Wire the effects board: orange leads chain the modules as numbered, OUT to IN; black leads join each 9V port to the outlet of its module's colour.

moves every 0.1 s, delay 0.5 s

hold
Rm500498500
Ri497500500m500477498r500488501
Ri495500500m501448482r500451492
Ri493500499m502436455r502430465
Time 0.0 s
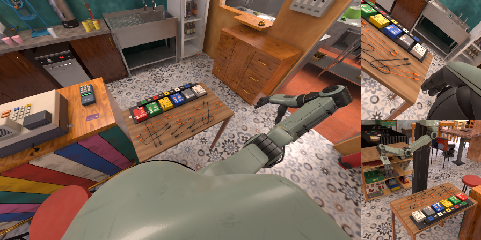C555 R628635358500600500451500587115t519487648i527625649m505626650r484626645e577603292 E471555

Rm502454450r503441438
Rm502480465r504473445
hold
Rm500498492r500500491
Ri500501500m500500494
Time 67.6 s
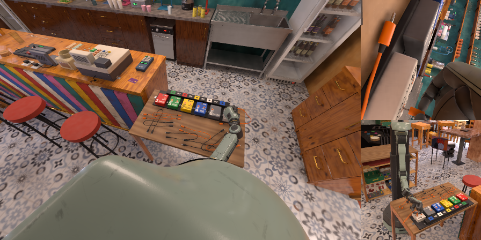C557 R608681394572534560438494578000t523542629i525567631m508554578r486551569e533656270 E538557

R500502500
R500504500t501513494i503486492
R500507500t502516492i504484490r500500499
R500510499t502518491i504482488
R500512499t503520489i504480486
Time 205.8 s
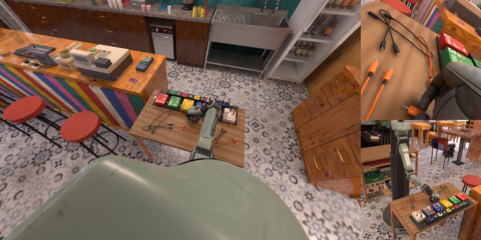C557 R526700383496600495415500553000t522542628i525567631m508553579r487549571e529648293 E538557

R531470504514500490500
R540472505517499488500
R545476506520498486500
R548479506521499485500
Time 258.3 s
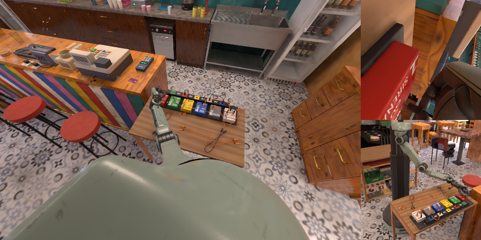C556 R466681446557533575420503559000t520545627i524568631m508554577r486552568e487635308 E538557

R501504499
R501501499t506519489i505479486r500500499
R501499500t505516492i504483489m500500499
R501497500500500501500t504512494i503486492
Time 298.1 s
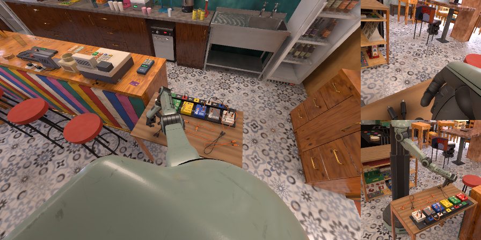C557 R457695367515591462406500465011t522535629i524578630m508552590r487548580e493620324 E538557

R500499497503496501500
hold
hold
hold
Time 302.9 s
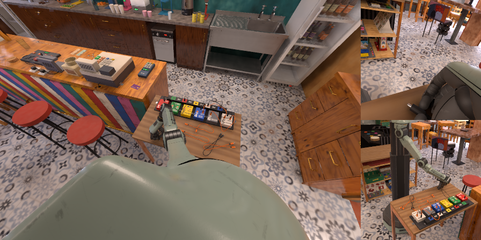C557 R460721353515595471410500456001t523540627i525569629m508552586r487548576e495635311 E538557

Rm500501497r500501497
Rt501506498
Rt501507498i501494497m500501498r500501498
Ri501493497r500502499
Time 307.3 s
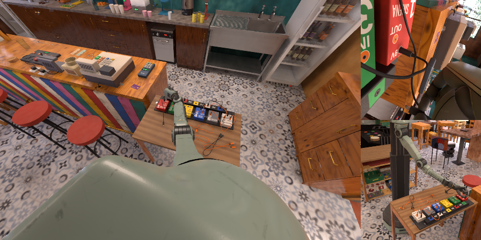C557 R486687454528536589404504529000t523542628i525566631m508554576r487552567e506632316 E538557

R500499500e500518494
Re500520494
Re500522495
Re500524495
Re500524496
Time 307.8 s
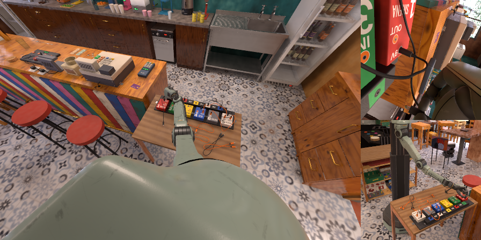C557 R486685454528536589404504528000t523542628i525566631m508554576r487552567e506633315 E538557

Re500523497
Re500522498
Re500522498
Re500521499
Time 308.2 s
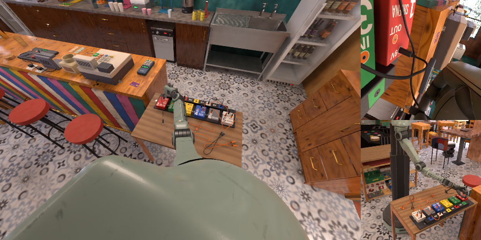C557 R486678454528536589404504529000t523542628i525566631m508554576r487552567e506635313 E538557

Re500519500
Re500516500
Re500514500
Re500511501
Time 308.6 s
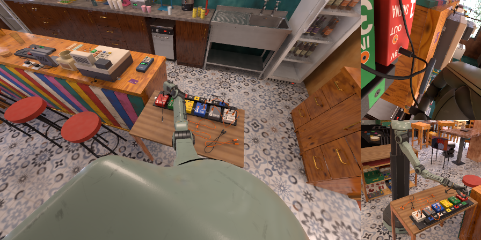C557 R486669454528536589404504529000t523542628i525566631m508554576r487552567e506636311 E538557

R500501500e500508501
Re500505500
hold
hold
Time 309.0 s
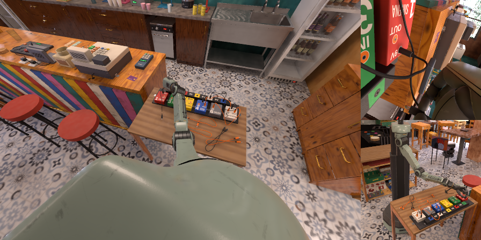C557 R486661454528536589404504528000t523542628i525566631m508554576r487552567e506637311 E538557

R500506499
R500513499501500499500
R500519499
R500523499501500500500
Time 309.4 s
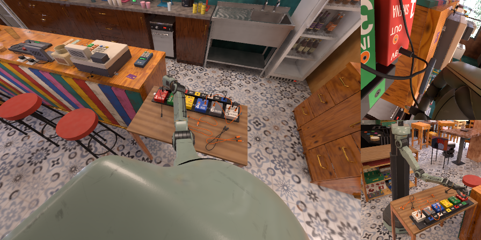C557 R486657454528536589404504529000t523542628i525566631m508554576r487552567e506636311 E538557

R500522500501500500500
R500518500t500508497i501493496
R500513500
R500511499
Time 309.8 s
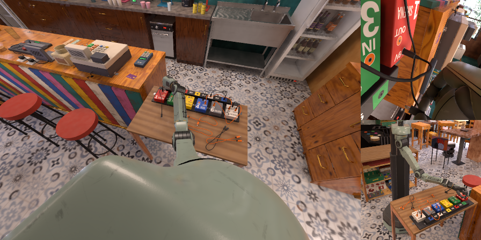C557 R486660454528535589404504529000t523542628i525566631m508554576r487552567e506637311 E538557

R500507499
R499505499
hold
hold
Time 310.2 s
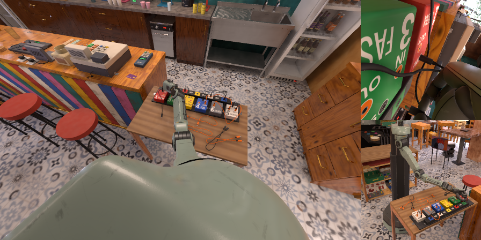C557 R486668454528534590404504529000t523542628i525566631m508554576r487552567e506637311 E538557

hold
Rt502514493i503486492m500500501r500499501
Rt504522488i505479486
Rt504525485i505476483
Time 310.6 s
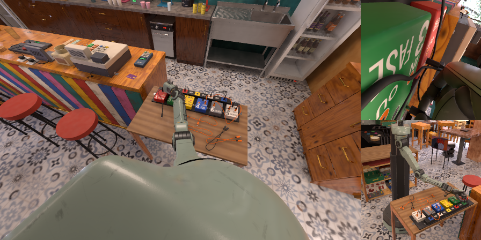C556 R485671454528534590404504529000t522542628i525567631m508554576r487552567e506637311 E538557

Ri506476483
R500503500t505525484i506475482m500500499r500500499
R501504500
R501505499t505526484
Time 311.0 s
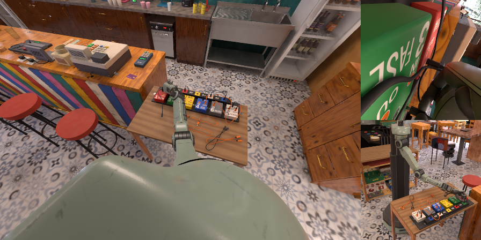C556 R485672454528534590404504529000t522543628i525567631m508554576r487552568e506637311 E538557

R501508499
R501512499
R501513499
R501512499
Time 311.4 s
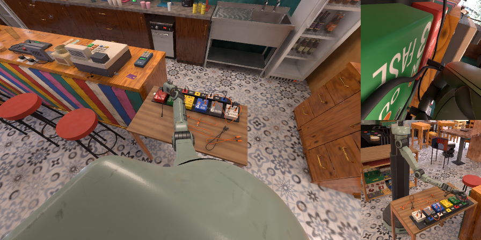C556 R485672454528534590404504529000t521543629i525567631m508554576r487551568e506637311 E538557

R501512499
hold
hold
R501509499
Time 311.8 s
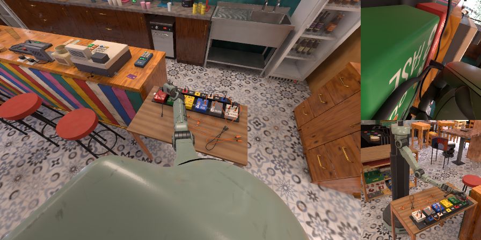C556 R486673454528534590404504529000t521544629i524567632m508554576r487551567e506636312 E538557

R501507499t504518490i504482488m500500503r500499503
R501504499t502502498i501499495m500500507r500497507
R501501499t501491501i499510499m500497510r500498510
Rt501489501i498512499m500499505r500499509
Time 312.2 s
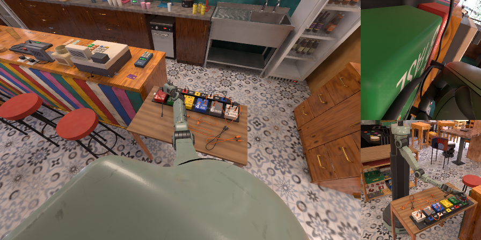C556 R486674455528533590404503529000t521544629i524567632m508554576r487551567e506636312 E538557

R500499500t500488501i498512501m500500503
Rt500495500i499508500m500501505
R500499500t500500499i499505500
hold
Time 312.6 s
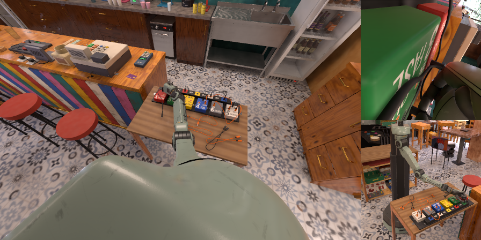C556 R486673454528534590404504529000t521544628i524569630m508553581r487549572e506637311 E538557

Rt500501500i500501500
Ri500499500
Ri500498500
Ri500497500
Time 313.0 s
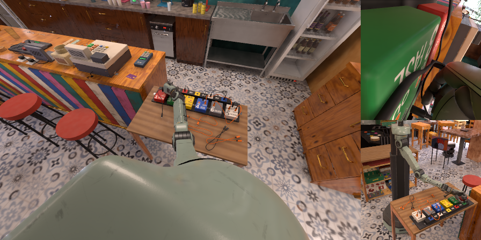C557 R486673454528534590404504529016t522532629i523582630m508552588r487549579e506637311 E538557

Ri500497500
R499499499t500502500
R499497496t500503500i500495500
R498492492499500500500t500503500
R498485489497499501500t500501500i500499500
R498476488492498503500t501504498i501495498m500500498r500500499
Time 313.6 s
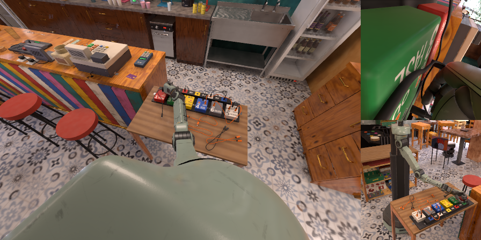C557 R486674454528534590404504529014t522533629i523581630m508552590r487549579e506637311 E538557

R499470489486497504500t500498500i500499500m499500500r500500501
R498467488482496505500t500499500m499500500
R496474483478496507500t500507497i501493497m500500499r500500498
R494484478474496507500t500501500i500500501m500500501r500500499
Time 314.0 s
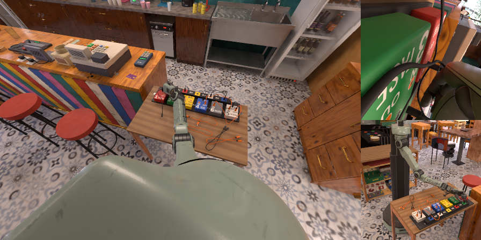C557 R485671451528535589404504528009t522536629i523576630m508552590r487549579e506639309 E538557

R491497471471496507500t500503499i500496499m501500500
R488507465470497506500t500497502i499504502m500500501r500500501
R487513462469497506500r500500501
R486514461468497506500
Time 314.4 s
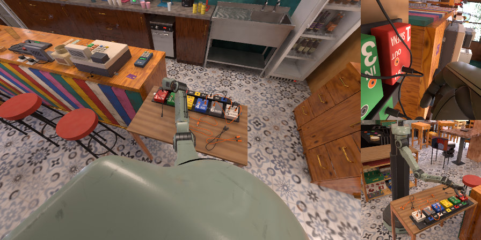C557 R484659445520556581403504522008t522536628i524575630m507552589r487549580e507638310 E538557

R486515461468497506500
R485516462468497505500
R485516463469497505500
R487514466471497505500
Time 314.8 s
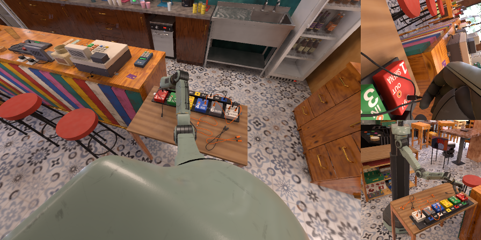C557 R479661430510585551401503516004t522539628i524573630m508552589r487549579e508631317 E538557

R490511474478498503500
R494507483486499502500
R497503492493499502500
R499500498497500501500
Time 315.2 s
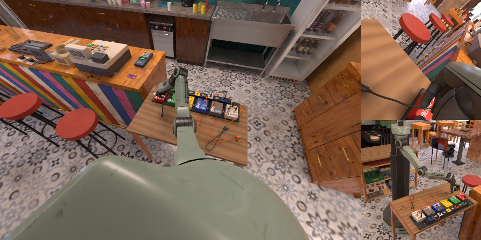C557 R473668411502600507401502511006t522538629i524575631m508552589r487549580e507624323 E538557

hold
hold
R499503497500499500500
R499508493499498500500
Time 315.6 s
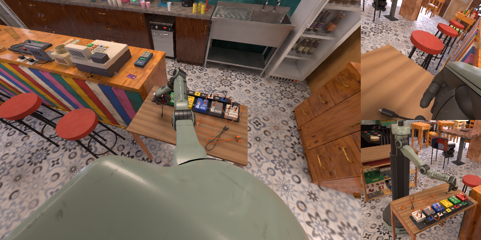C557 R469673400499598479400500508006t522538629i524575631m508552589r487549580e506616329 E538557

R498515488498497500500
R496519485498496500500
R496521483497496500500
R496521484497496500500
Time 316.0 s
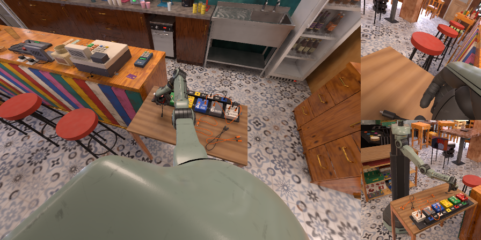C557 R469673400498597477400500508006t522538629i524575631m508552589r487549580e506614330 E538557

R497519488498497500500
R498515493499498500500
R500512496
R500510499
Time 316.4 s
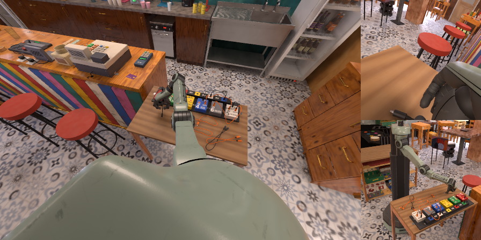C557 R468679394500597474400500503006t522538629i524575631m508552589r487549580e505617328 E538557

R500507500
R500504500
hold
hold
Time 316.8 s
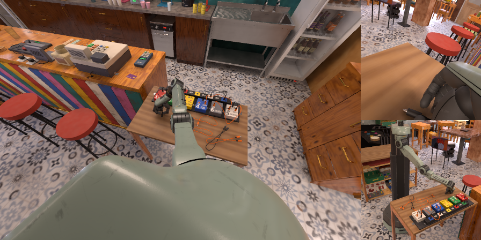C557 R467687389501596471400500499006t522538629i524575631m508552589r487549580e504619326 E538557

hold
hold
R501499501
R501499502
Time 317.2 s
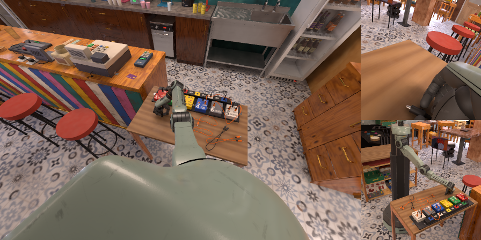C557 R467690389501596471400500499006t522538629i524575631m508552589r487549580e504618327 E538557

R501500502
R501501501
hold
hold
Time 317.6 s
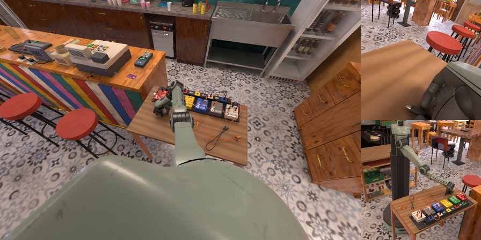C557 R467690389501596471400500499006t522538629i524575631m508552589r487549580e504618327 E538557

hold
Rt500504500i501497500
Rt500506500i501495500
hold
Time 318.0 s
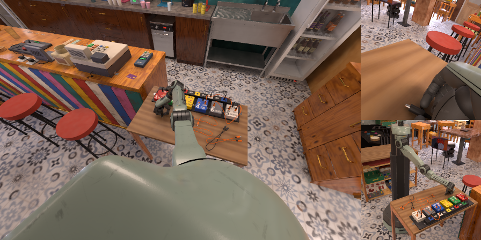C557 R467690390501596471400500499006t522538629i524575631m508552589r487549580e504617328 E538557

Ri500495500
Rt500498500i500499500
Rt500501498i500497498m500500499r500500499
Rt501504497i501495497m500500496r500500496
Rt501507497i501493497
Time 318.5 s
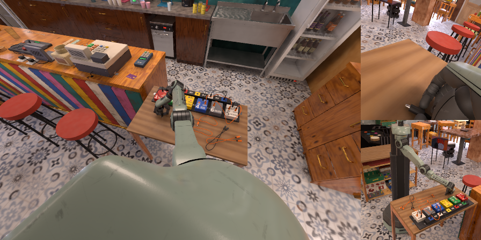C557 R467690390501596472400500499001t522542629i524571631m508552589r487549580e504617328 E538557

Rm500500496r500500496
Ri501494497m500500496r500500497
Rt500506498m500500496r500500497
Ri501494497m500500496r500500497
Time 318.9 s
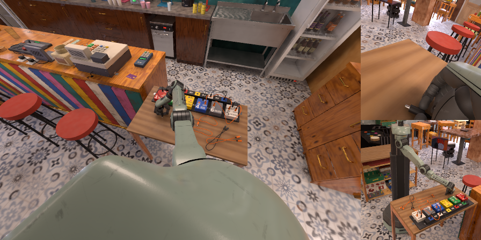C557 R467690390501596472400500499000t522542628i524569630m508552589r487549579e504617328 E538557

Rt501507497m500500496r500501497
R500498500
R500494500i501493497m500500497r500501497
R501488502500501500500
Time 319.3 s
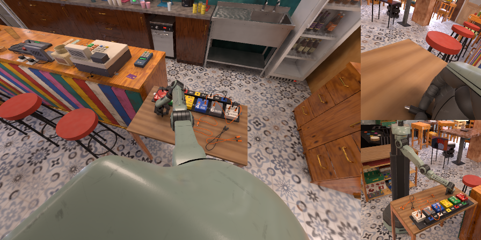C557 R467690390501596472400500499000t522543628i525568630m508552583r487549574e504617328 E538557

R503481505500503500500m500501498r500501498
R509476513502507500500
R515475524506512500500m500501499r500502499
R520476532511515499500
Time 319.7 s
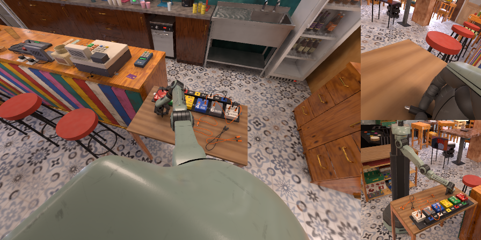C557 R467690390501596471400500499000t522544628i525568630m508553579r487550571e504617328 E538557

R521478534515516497500
R520480533519515495500
R518481532523512493500
R517482529526510491500
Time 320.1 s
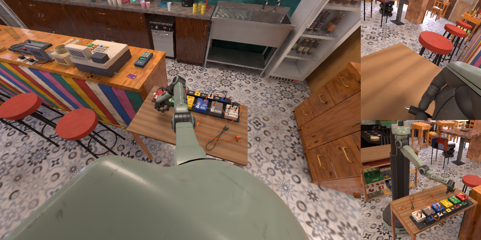C557 R470681394499597474400500507000t522544628i524568630m508553576r487551568e506619327 E538557

R514484526527508490500
R513487523528506488500
R512489521528504487500
R510490519528503487500
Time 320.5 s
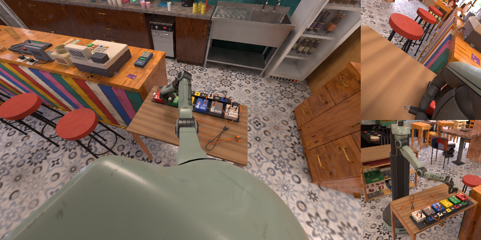C557 R479671410500600499405501530000t522544628i524568630m508554576r487552568e510625322 E538557

R509491518528502487500
R509493517528502486500
R509495516527502486500
R507496513523501488500
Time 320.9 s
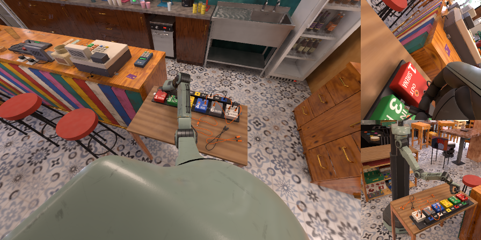C557 R486664423517591538409500541000t522544628i524568630m508554576r487552568e509635313 E538557

R504497509517500491500
R502499505511500494500
R501501502
hold
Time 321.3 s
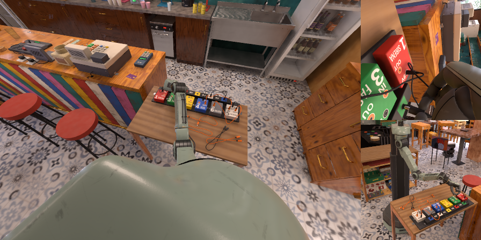C557 R491659433534564569410500544000t522544628i524568630m508554576r487552568e507643302 E538557

hold
R500500500
hold
R500502500
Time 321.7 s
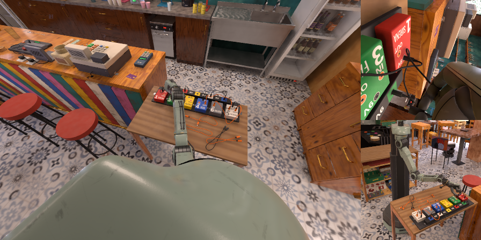C557 R493657437541543581411500545000t522544628i524568630m508554576r487552568e506648296 E538557

R500507499501500501500
R500514499502500501500
R501520499503500501500
R500523499
R500521499501500501500
R500516500
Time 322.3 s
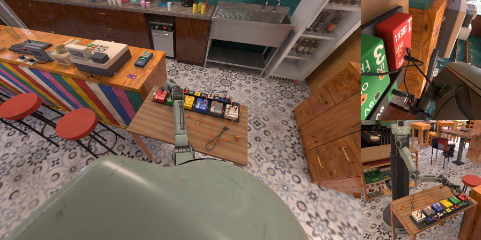C557 R493658437541543581411500545000t522544628i524568630m508554576r487552568e506648296 E538557

R500512500
R500508500
R500505500
R500504499
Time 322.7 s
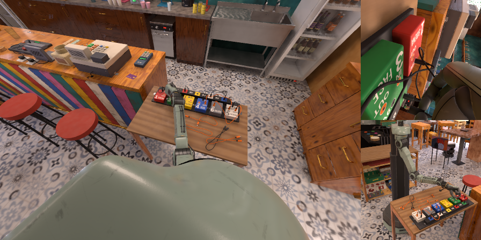C557 R493667437540541582411497545000t522544628i525568630m508554576r487552568e507649293 E538557

hold
hold
hold
Rt502513494i502487493m500500501r500499501
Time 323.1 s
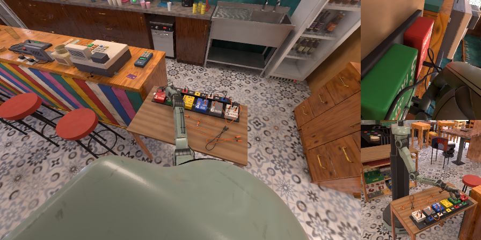C557 R493671437540540582411497545000t522544628i524568630m508554576r487552568e507650293 E538557

Rt503521488i504480487
Rt504524485i505477484
R500503500t504525485
R500505500i505476484m500500499r500501499
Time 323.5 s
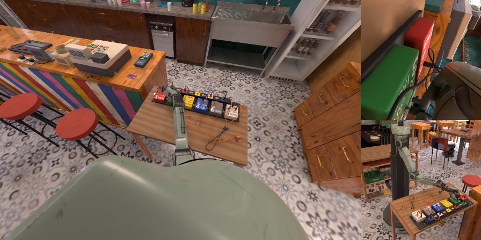C556 R493671437540540582411497545000t522544628i524568630m508554576r487552568e507650293 E538557

R501507500
R501510499
R501512499
R501514499
R501515499
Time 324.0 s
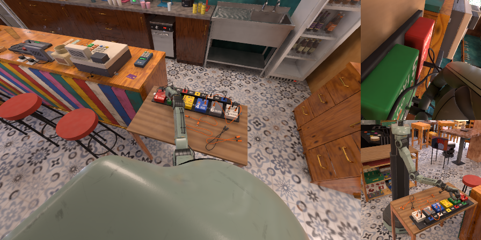C556 R493671437540540582411497545000t522544628i525568631m508554577r487551569e507650293 E538557

R501516499
hold
R500511500499499499500
hold
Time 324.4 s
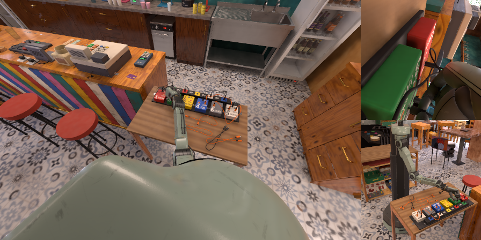C556 R493672437540540583411496545000t521545628i524568631m508554576r487552568e507650293 E538557

hold
R501509500
R501506500t505516490i504483488m500500503r500499502
R501503500t503501498i501498496m500500507r500497507
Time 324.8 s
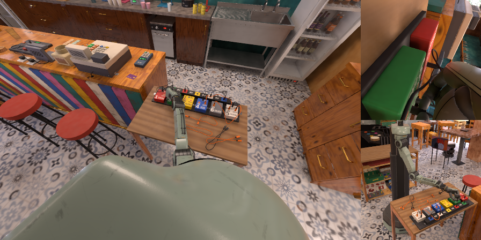C556 R493674437540540583411496545000t520545628i524569631m508554576r487552568e507650293 E538557

R501501500t502490502i499509499m500497510r500498508
Rt502488501i499511500m500499505r500499507
R500500500t501487502i498511501m500500503r500499506
Rt500495500i499504500m500501505
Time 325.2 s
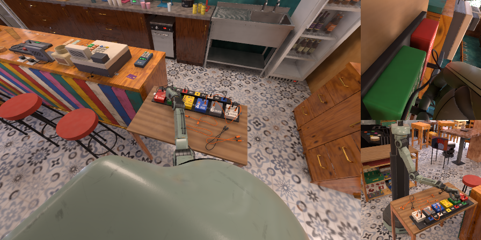C556 R493674437539540583410496544000t520545628i524569631m508554576r487552568e507650293 E538557

hold
Rt500502500i500499500
Rt500501500
hold
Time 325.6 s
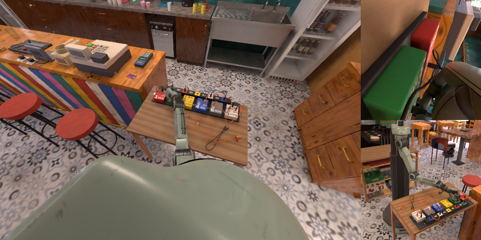C557 R493674437539540583410497544007t522538629i524576630m508552585r487549576e507650292 E538557

hold
R499498498
R498496496
R496491493499501501500
